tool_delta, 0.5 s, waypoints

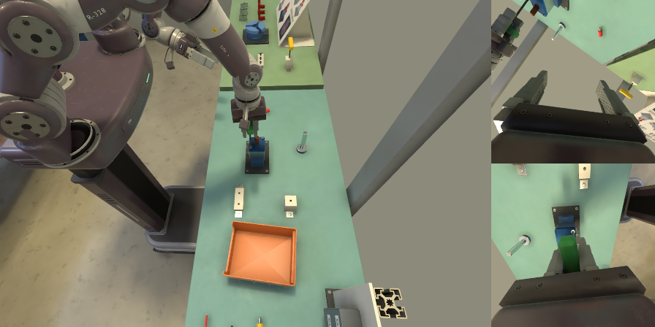R -20 575 479, 0 100 0, -100 0 -8, 24. L -145 504 753, 86 43 -27, 7 42 90, 94. Base. Camera 1602, -5 85 53, 100 6 0

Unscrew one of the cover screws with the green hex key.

R501500500500500626476 L500500500 B500500500
